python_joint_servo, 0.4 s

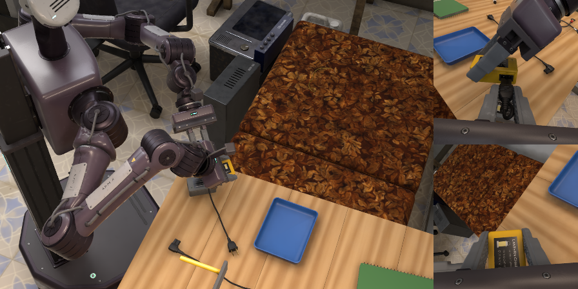R joints 100 136 -65 139 -75 22 -61, 304 -441 113, 64 10 -76, -19 -94 -28, 45. L joints 75 -17 -67 87 -58 -10 -100, 271 -374 123, -19 -82 -53, -98 20 4, 19. Torso joints 520. Camera -206 -1194 1386, 33 52 -79, 84 -54 0
right.servo_j([1.747, 2.382, -1.127, 2.428, -1.308, 0.381, -1.072])
right.gripper.move(0.045)
left.servo_j([1.304, -0.296, -1.164, 1.510, -1.009, -0.172, -1.750])
left.gripper.move(0.019)
torso.move(0.520)

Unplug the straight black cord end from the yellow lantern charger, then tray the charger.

right.servo_j([1.746, 2.382, -1.126, 2.428, -1.309, 0.381, -1.071])
right.gripper.move(0.035)
left.servo_j([1.311, -0.294, -1.160, 1.513, -1.021, -0.170, -1.742])
left.gripper.move(0.000)
